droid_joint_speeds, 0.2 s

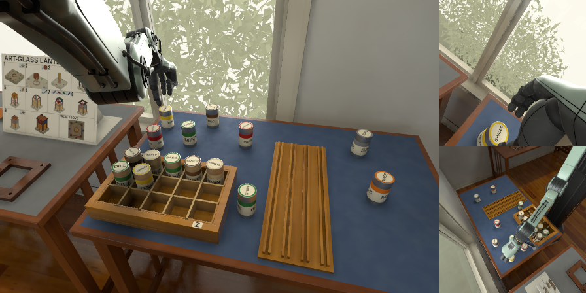R joints -32 38 49 -13 -53 23, 720 377 142, 0 0 -100, 97 24 0, 58, tips 19 18 148, 31 95 150, 8 95 150, -14 48 80. Torso joints 804. Base. Camera -22 -220 622, 71 35 -61, 43 -90 -3

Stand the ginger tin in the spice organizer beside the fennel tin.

[-0.01, 0.00, 0.02, 0.00, -0.01, 0.00, 0.50, 0.000, 0.000, 0.000, 0.000, 0.000, 0.000, 0.000, 0.000, 0.000, 0.000, 0.000, 0.000, -0.091, 0.000, 0.000, 0.00]
